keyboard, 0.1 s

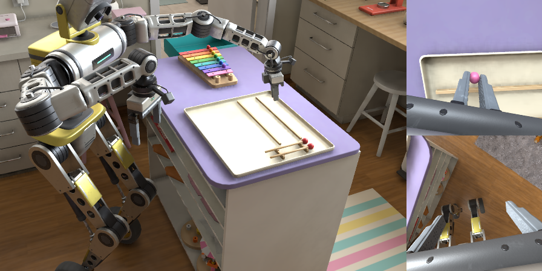R -145 701 1021, 0 100 0, -40 0 -92, 110. L 313 889 1553, 17 98 3, 16 1 -99, 17. Base. Camera 1719, 1 58 82, 100 -2 0

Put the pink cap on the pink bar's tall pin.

L> a11 r9 w14 q1 x17
